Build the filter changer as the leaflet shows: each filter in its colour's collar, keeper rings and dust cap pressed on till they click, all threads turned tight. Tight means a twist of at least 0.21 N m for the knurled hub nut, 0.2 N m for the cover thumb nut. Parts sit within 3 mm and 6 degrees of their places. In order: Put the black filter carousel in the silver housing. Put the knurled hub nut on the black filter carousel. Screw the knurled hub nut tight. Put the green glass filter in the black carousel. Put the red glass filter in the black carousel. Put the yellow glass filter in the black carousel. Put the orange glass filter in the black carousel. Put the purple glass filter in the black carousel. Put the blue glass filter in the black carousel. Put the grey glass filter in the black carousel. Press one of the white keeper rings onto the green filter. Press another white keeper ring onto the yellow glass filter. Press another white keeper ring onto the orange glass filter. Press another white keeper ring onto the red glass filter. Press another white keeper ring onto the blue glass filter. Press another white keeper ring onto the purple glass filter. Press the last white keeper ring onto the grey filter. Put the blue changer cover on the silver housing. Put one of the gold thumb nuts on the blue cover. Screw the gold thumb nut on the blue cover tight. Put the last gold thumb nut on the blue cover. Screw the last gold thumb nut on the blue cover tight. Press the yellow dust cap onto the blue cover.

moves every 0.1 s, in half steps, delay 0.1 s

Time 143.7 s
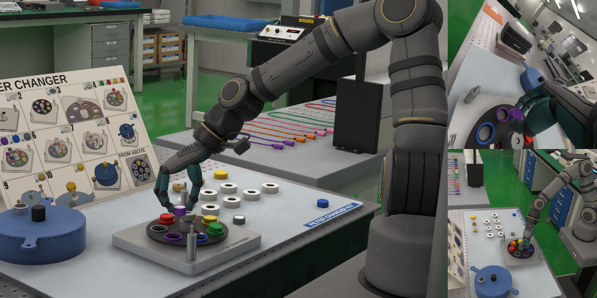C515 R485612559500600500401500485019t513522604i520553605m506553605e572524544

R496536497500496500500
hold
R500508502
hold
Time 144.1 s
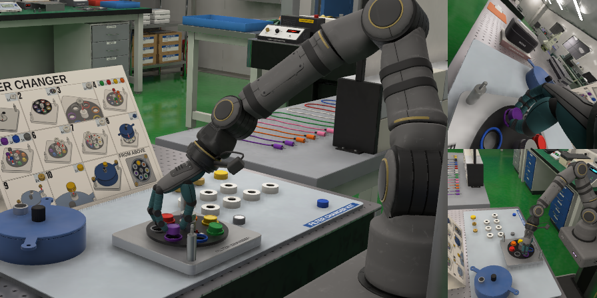C515 R484618558500600500402500482019t513522604i520553605m506553605e570526547

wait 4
R502498502
hold
hold
hold
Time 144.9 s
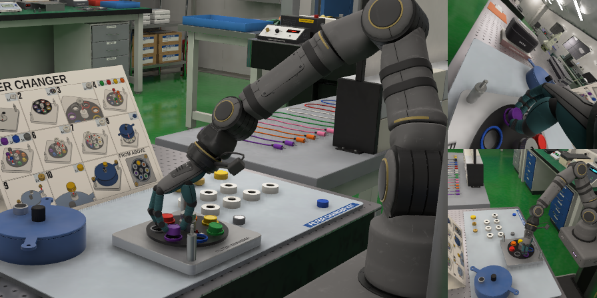C515 R484618558500600500402500482019t513522604i520553605m506553605e571526547

R500502500
R500504500
R500508500
R500510500
R500512500
R500510500
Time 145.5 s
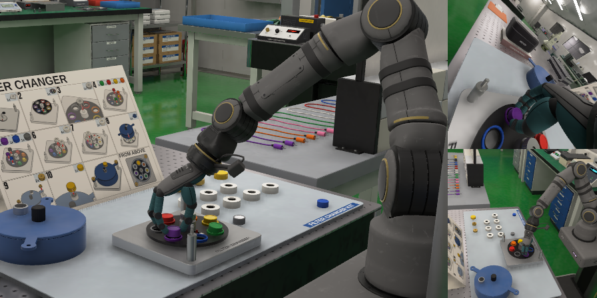C515 R484620558500600500402500482019t513522604i520553605m506553605e570526548

R500508500
hold
hold
R500502502500494500500t501508498i499496499m499497499
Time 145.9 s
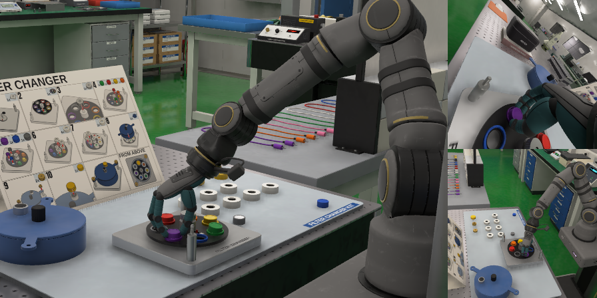C515 R484621558500600500402500482019t513522604i520553605m506552604e570527548

R500502502500490500500t500503500i500499500m500499500
R500502502500490500500t500499500i500501500m500501500
R500500500t500499500i500501500
R500496500t500498500i500502500m500503500
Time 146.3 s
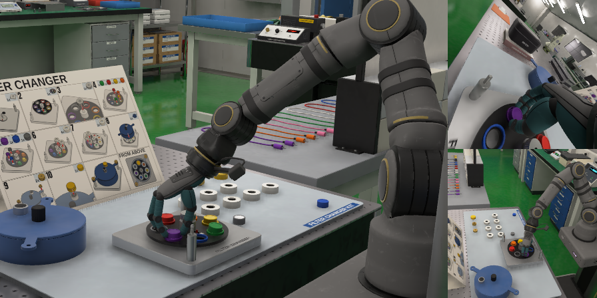C515 R484621558500600500402500478021t513520604i521554605m506553604e570528549

R500490500t500498500i500503500
R500478502t500495500i500506500m500507500
R502466502t500497500m500507501
R507450507i500504500
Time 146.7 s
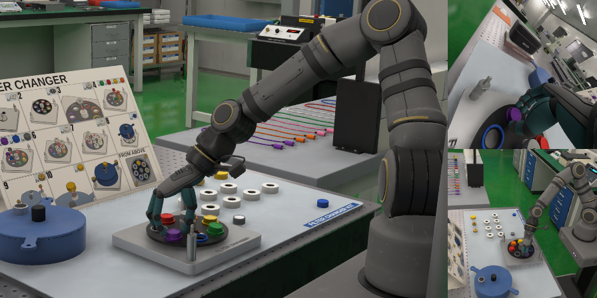C515 R484618558500600500403500478028t513517604i520559605m506558604e571526548

R514438513
R534430535498502500500i500501500
R555432553
R576446573
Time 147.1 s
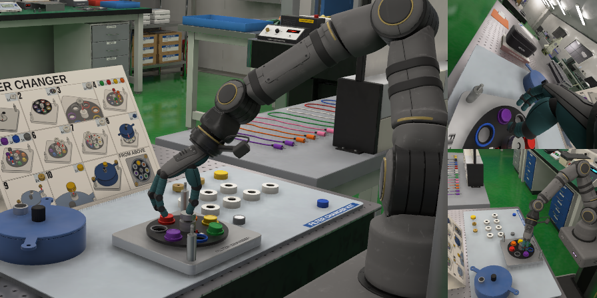C515 R488608561500600500402500478033t513516604i520561605m506562605e577523542

R586464583500502500500
R593484591
R595496591500504498500
R595506591
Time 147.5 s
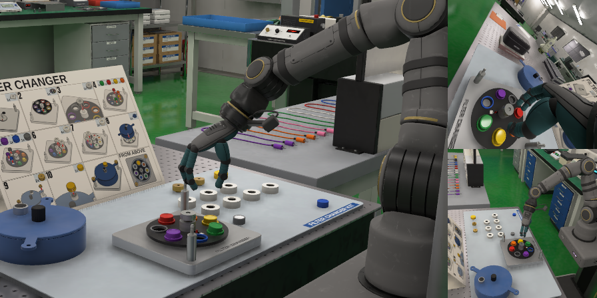C515 R502602575499600500402499479033t513516604i520561605m506562605e586523542

R593512591
R591518588500502500500
R593522589
R593524589500504500500
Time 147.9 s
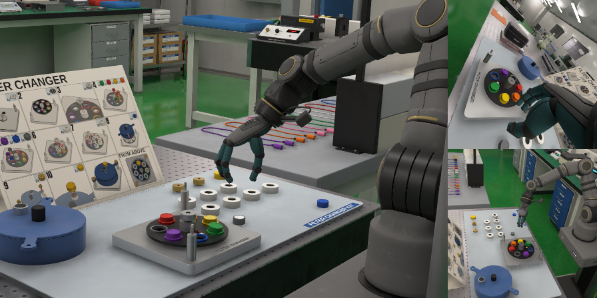C515 R518604590500600500402500481033t513516604i520561605m506562605e593527546

R591526590
R591526588
R591526588500502498500
R591528588500504498500
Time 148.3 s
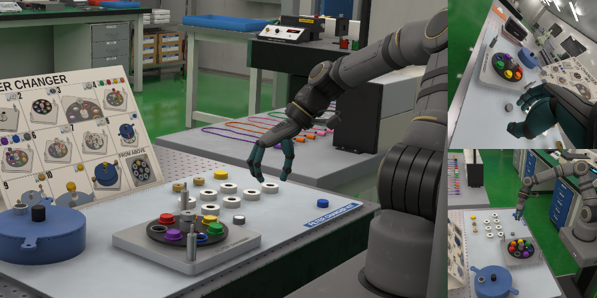C515 R534608606499600500402499482033t513516604i520561605m506562605e598534552

R591530588
R589532588
R588532586500502500500
R576530573
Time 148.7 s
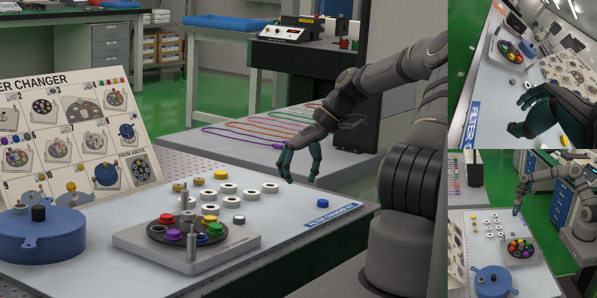C515 R550614620500600500401500484033t513516604i520561605m506562605e601544559

R558526558500504498500
R539524540
R526520525
R514514513
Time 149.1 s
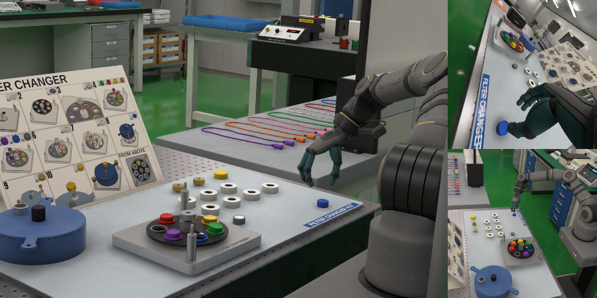C515 R560618630500600499401500485033t513516604i520561605m506562605e601552564

hold
R500502502
hold
hold
hold
